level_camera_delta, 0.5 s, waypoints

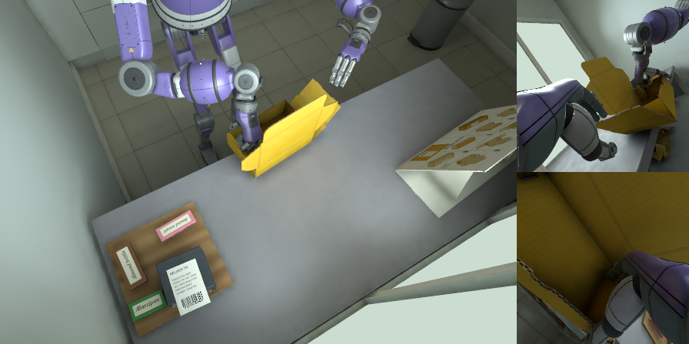R -32 890 506, -44 89 -6, 55 22 -81, 70, tips 16 -11 123, 15 105 123, 6 44 74, -10 40 66. L 269 820 705, -28 77 -57, 34 64 69, 43, tips 15 -19 124, 21 -76 125, 4 -78 125, -13 -77 122. Base. Camera 935, 2 91 42, 100 -3 0

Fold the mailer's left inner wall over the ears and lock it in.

R496513503505500502498t500502501i500500500m500500500r499500500 L499523498496500502502t500502500i500499501m500501501r500500500 B500500500
